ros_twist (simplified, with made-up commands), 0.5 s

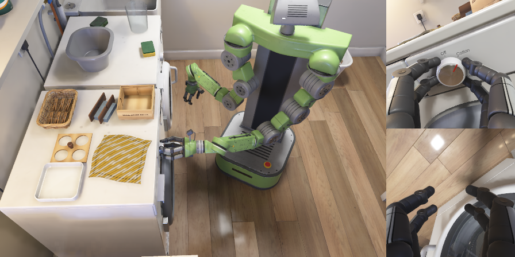R 10 -482 421, -1 -3 -100, 99 -17 0, 50, tips 18 -33 146, 18 33 147, -18 33 147, -18 -33 146. L 628 -297 779, 51 -86 0, -80 -47 -38, 33, tips 19 25 146, 18 -24 146, -18 -26 146, -18 27 146. Base. Camera 1237 178 1914, -54 -29 -79, -47 88 0

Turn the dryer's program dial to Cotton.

right_twist: {linear: {x: 0.000, y: 0.000, z: 0.000}, angular: {x: 0.00, y: 0.00, z: 0.00}}
right_gripper: {position: 0.051}
right_thumb: {thumb_x: 0.000, thumb_y: 0.000, thumb_z: 0.000}
right_index: {index_x: 0.000, index_y: 0.000, index_z: 0.000}
right_middle: {middle_x: 0.000, middle_y: 0.000, middle_z: 0.000}
right_ring: {ring_x: 0.000, ring_y: 0.000, ring_z: 0.000}
left_twist: {linear: {x: 0.000, y: 0.000, z: 0.001}, angular: {x: 0.00, y: 0.00, z: 0.00}}
left_gripper: {position: 0.048}
left_thumb: {thumb_x: 0.000, thumb_y: 0.016, thumb_z: 0.002}
left_index: {index_x: 0.000, index_y: -0.016, index_z: 0.002}
left_middle: {middle_x: 0.000, middle_y: -0.016, middle_z: 0.001}
left_ring: {ring_x: 0.000, ring_y: 0.017, ring_z: 0.001}
cmd_vel: {linear: {x: 0.000, y: 0.000}, angular: {z: 0.000}}
